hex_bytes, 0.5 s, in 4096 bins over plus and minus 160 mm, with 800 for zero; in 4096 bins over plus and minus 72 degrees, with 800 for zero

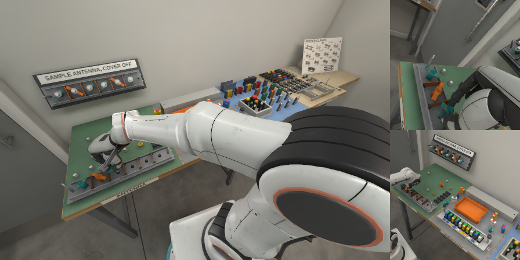R -336 529 319, -7 100 2, -95 -7 30, 3, tips 31 48 177, 30 86 180, 8 57 91, -14 54 84, -30 53 77. Base. Camera 611, 0 71 70, 100 0 0

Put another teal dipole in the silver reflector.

7F880F8117F27FF7E3FFF800800800800800800800800800800800800800800800800800800
